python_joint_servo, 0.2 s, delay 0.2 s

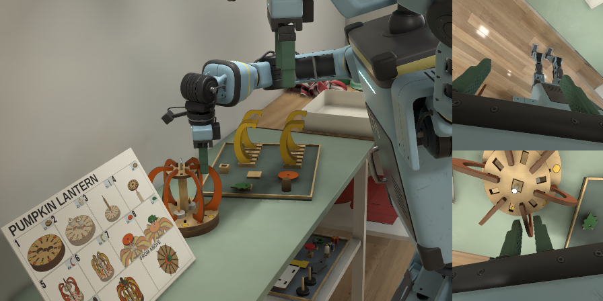R joints 87 43 -72 99 -103 97 -130, 490 -230 152, 1 -1 -100, 6 -100 1, 19. L joints 6 135 45 104 -38 102 -138, 323 288 531, 0 0 -100, 0 -100 0, 110. Torso joints 485. Base. Camera 407 1362 812, 1 -93 -36, -100 0 -5
right.servo_j([1.510, 0.747, -1.263, 1.731, -1.803, 1.689, -2.273])
right.gripper.move(0.019)
left.servo_j([0.112, 2.360, 0.786, 1.808, -0.663, 1.780, -2.411])
left.gripper.move(0.110)
torso.move(0.485)
base.move(0.000, 0.000, 0.000)

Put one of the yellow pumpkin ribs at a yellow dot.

right.servo_j([1.537, 0.757, -1.248, 1.744, -1.775, 1.720, -2.270])
